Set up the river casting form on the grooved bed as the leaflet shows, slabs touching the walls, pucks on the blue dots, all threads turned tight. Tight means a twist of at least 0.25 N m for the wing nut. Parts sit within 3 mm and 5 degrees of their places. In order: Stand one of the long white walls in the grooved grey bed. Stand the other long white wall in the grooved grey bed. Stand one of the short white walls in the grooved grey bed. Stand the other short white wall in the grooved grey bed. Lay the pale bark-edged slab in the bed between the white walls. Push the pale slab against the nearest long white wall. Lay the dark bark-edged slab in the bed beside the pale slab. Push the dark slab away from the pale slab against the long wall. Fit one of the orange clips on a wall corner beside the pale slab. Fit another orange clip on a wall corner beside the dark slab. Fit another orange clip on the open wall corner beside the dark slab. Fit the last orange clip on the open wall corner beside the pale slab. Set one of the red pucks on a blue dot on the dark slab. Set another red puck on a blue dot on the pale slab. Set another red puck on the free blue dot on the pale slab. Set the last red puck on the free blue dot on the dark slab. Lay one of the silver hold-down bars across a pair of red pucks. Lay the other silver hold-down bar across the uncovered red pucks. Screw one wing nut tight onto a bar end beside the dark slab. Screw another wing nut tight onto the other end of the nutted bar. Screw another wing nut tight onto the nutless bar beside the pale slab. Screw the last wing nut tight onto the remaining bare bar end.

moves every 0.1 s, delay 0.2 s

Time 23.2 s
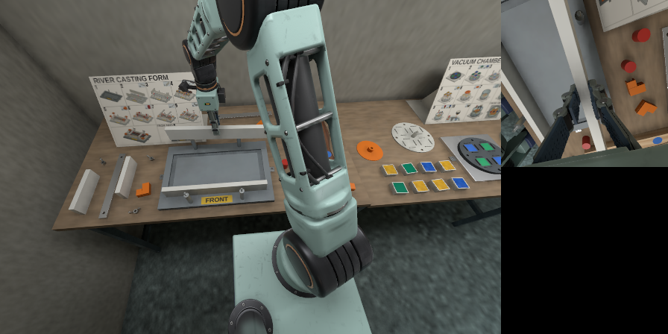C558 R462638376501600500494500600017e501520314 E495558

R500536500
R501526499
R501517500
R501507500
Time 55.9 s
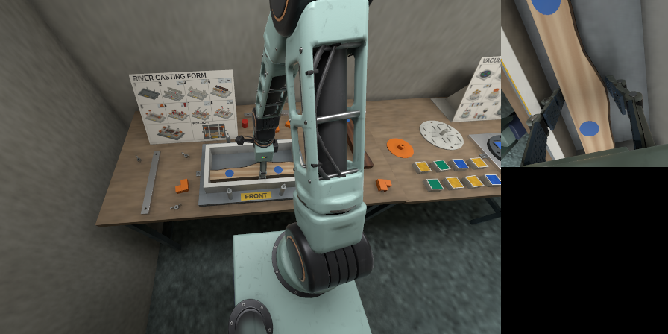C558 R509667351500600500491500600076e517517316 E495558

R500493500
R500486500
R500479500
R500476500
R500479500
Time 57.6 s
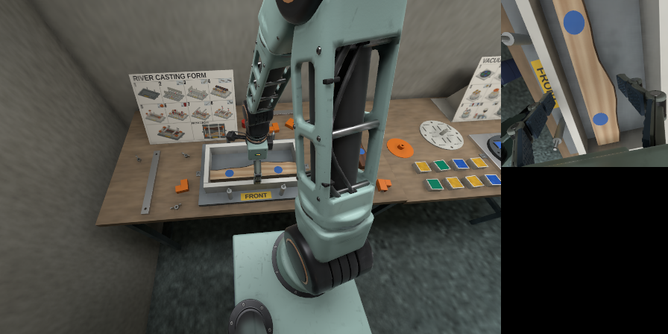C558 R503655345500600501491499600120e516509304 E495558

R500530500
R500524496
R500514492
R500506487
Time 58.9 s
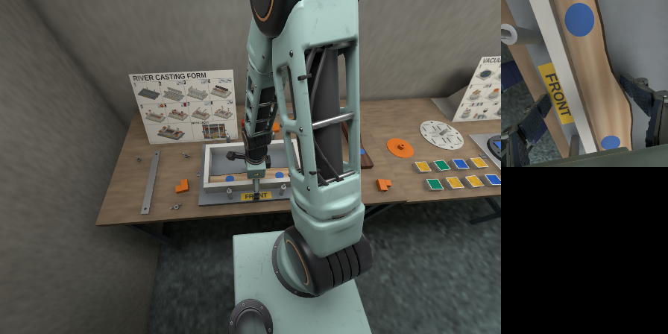C558 R502668336500600501491499600120e512515312 E495558

R500488503
R502480502500501500500
R512471506500507500500
R524467513500514500500
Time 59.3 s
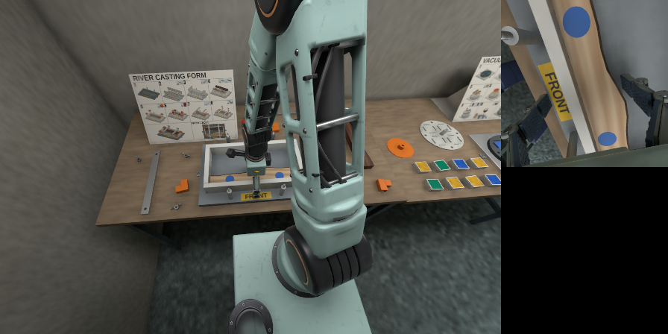C558 R503663337500600501492499600120e514511308 E495558

R538475520500522500500
R548487525500527500500
R553492528500529500500e514502507
R554493528500530500500e512504509
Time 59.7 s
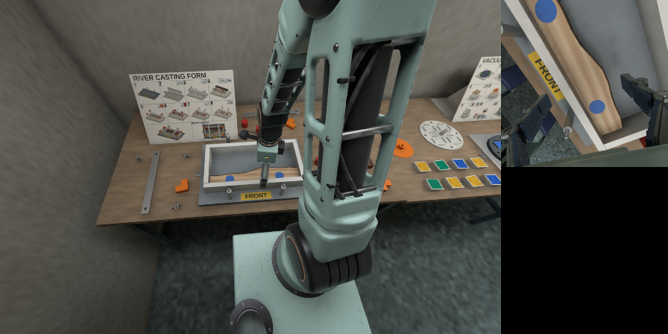C558 R515653343499600501516499599120e521507301 E495558

R552493527500529499500e513506511
R554493528500529499500e514507513
R552493527500526499500
R552492526500524499500
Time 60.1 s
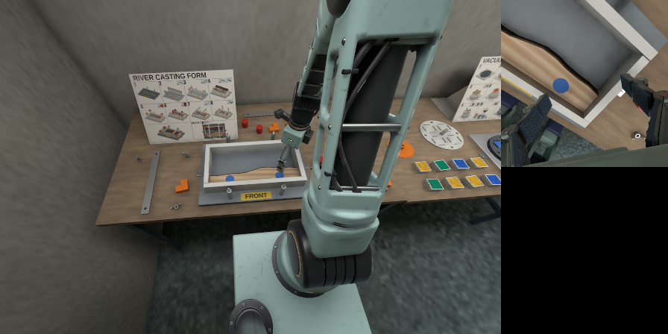C558 R541649357499600501562500579120e529509306 E495558

R553492527500523499500
R554493528501521500500
R554493528501519500500
R552492527500517499500
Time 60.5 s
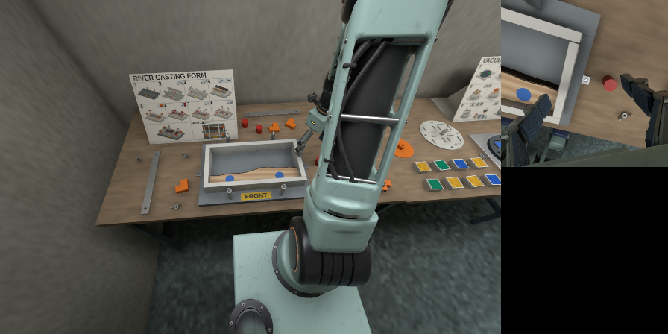C558 R561646368500600500583500556120e534512312 E495558

R553492527500516499500
R552493527501514499500
R552493527501512499500
R551492527501510500500e523527520
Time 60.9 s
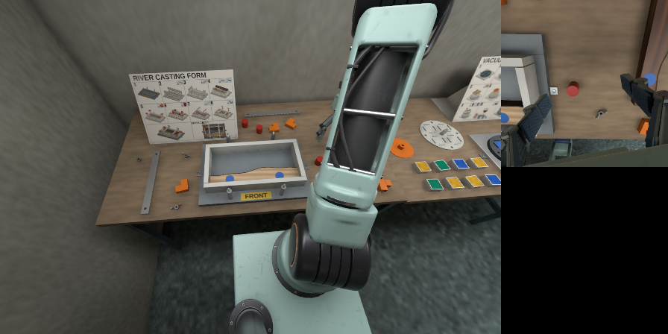C558 R587642381500600500595500531120e545522323 E495558

R552492528501510500500
R553493528501510499500
R550495526501509499500
R545497523501508499500
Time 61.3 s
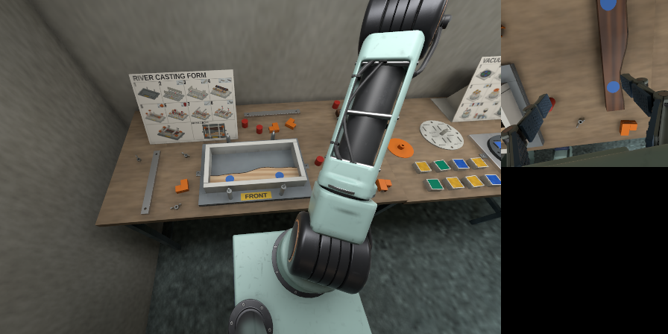C558 R607639391499600500599501517120e553532329 E495558

R529506516501505499500
R514513508
R505510504501501499500
R501502502
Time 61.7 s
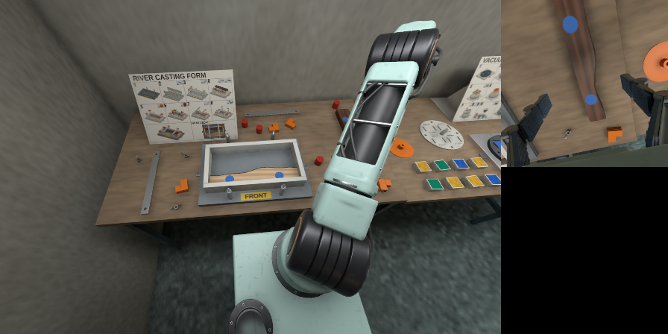C558 R623641399500600500600500507120e567550335 E495558

hold
hold
R499507502500500500463
R499516503
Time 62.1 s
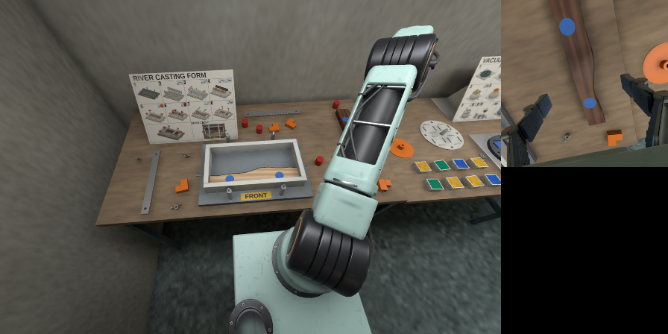C558 R623642400500600501600500507120e567550336 E495558

R499526503
R499533504
R499537503
R500536502501499500500
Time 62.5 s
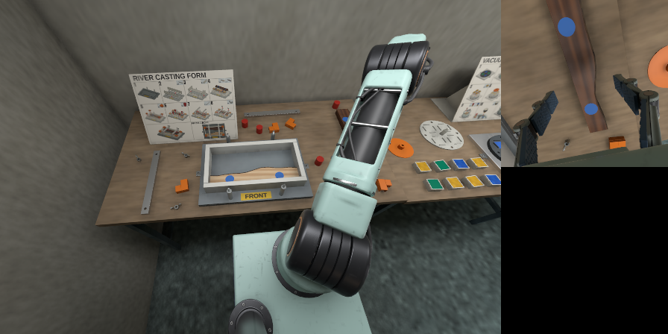C558 R623652401500600500600500506086e568556338 E495558

R500532500
R501526499
R500521500
R500515500
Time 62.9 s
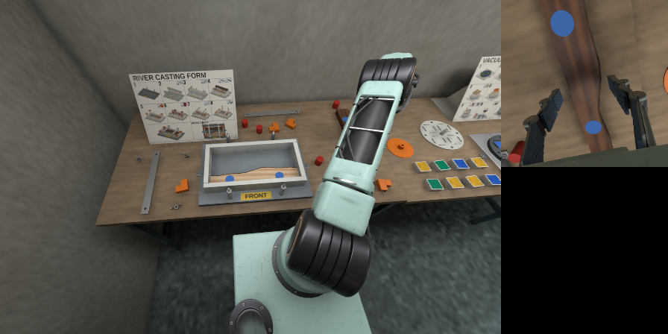C558 R623666402500600501600500507083e570563339 E495558

R500507500
R500502500
hold
hold
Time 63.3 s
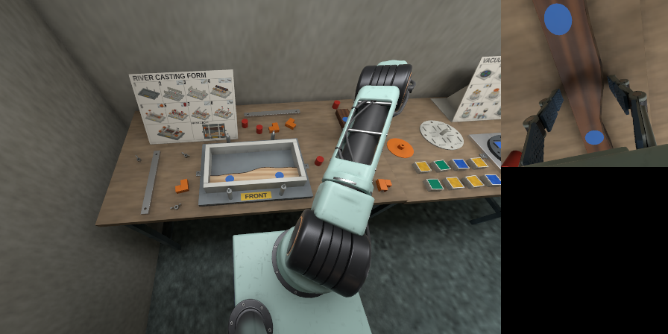C558 R623670402500600501600500507083e570565340 E495558

R500500500500500500460
R500500500500500500460
R500500500500500500460
R500500500500500500460
R499500500500500500460
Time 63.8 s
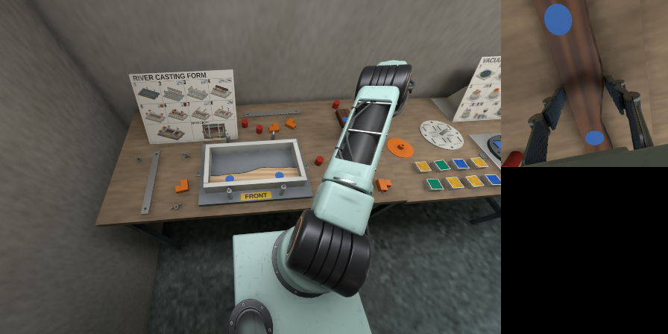C558 R623670402500600501600500507062e570565340 E495558

R500500500500500500490
R500500500500500500490
R500500500500500500490
R500495500
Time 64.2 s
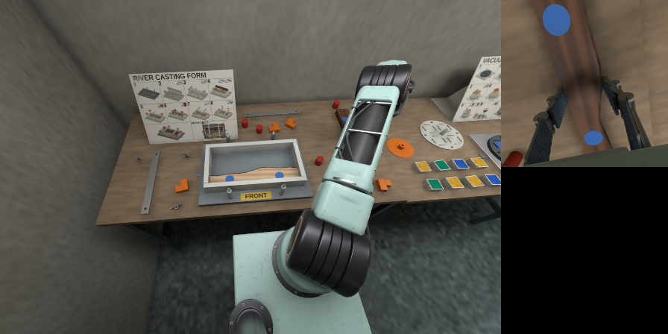C558 R623670402500600501600500507062e570565340 E495558

R500485500
R499469500500501500500
R495454498500502500500
R484451495500505500500e480463496
R469456491500511500500
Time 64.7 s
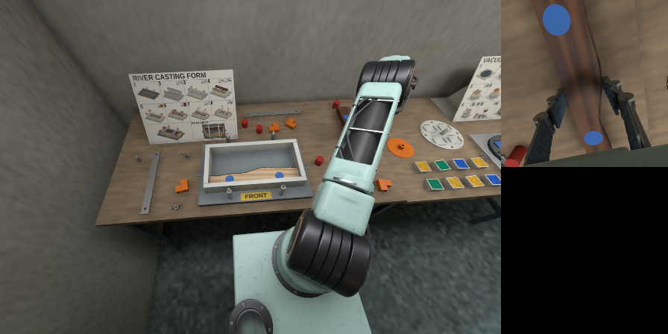C558 R622662401500600501600500506062e568558338 E495558

R455470487500516500500
R446483484500519500500
R443495482499520501500
R441499482499520501500
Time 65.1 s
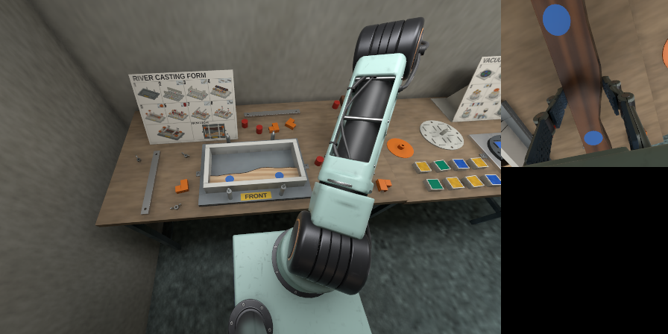C558 R608646397501600502599500487062e552538335 E495558

R443499482499520501500
R443498483499520501500
R443499482499520501500
R443499483500520500500e461485485
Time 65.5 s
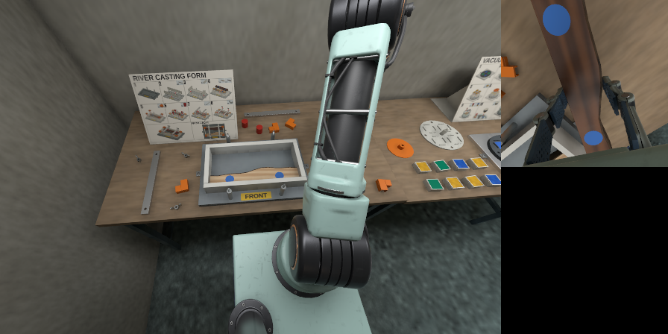C558 R582646389500600502590500457062e535527329 E495558

R442499482500521500500e460487484
R441499482499521501500
R442499482499520501500
R443499483500520500500
